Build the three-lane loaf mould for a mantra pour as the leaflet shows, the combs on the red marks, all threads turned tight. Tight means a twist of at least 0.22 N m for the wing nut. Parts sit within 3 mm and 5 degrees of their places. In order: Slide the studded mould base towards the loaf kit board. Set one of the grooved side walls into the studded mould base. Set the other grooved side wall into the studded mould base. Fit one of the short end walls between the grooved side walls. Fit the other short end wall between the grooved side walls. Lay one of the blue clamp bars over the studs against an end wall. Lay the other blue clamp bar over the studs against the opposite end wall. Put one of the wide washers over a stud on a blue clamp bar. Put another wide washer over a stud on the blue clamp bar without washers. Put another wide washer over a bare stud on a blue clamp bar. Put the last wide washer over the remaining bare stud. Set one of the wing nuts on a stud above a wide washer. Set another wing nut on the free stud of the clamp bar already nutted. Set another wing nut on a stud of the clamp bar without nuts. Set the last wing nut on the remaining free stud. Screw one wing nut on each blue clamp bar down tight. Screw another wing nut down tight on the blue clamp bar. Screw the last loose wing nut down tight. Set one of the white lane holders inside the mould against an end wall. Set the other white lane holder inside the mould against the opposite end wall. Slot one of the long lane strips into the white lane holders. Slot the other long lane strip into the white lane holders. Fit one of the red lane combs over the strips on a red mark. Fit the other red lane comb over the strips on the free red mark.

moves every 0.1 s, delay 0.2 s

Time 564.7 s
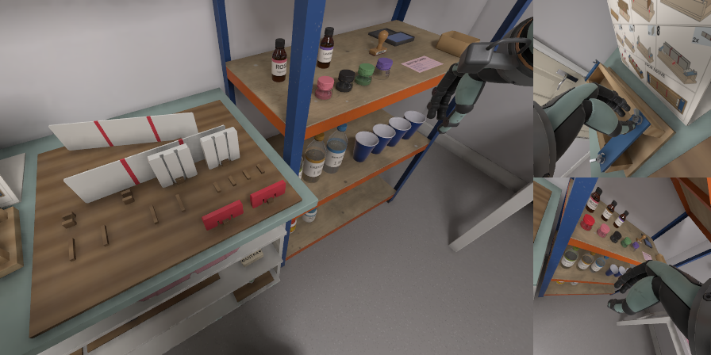C550 R561554325500600500518500598021t513522605i520556605m506556605e617513256 L352583314500600500581500559017t512475604i520446606m506446605e380515257 E500540

hold
hold
hold
L500498497501525500500e483503478
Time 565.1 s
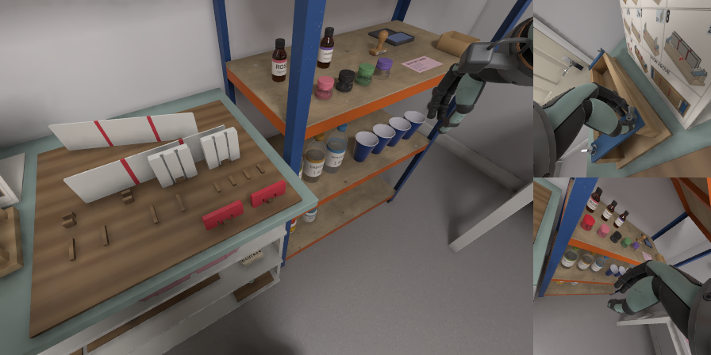C550 R561554325500600500518500598021t513522605i520556605m506556605e617513256 L352587314500600500576500565017t512475604i520446606m506446605e382516261 E500540

L499498496501550500500
L499498497501558499500
L499498498500558499500
L499499499500558500500
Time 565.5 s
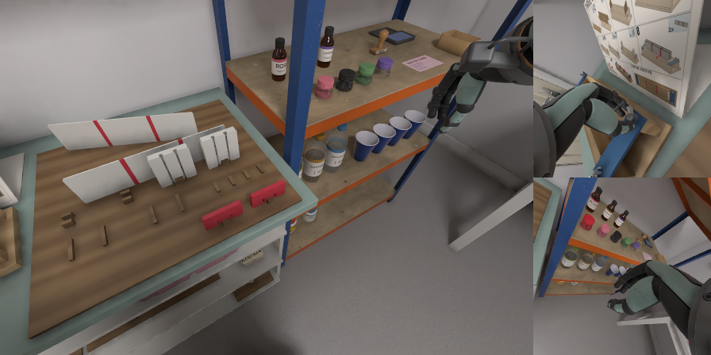C550 R561554325500600500518501598021t513522605i520556605m506556605e617512255 L352587313500600500597499522017t513476605i520445606m506446605e375517250 E500540

L499499500501558500500e480541451
L499499500501559500500i500502500
L499498499500559500500i500502499e493534469
L499498500500559500500
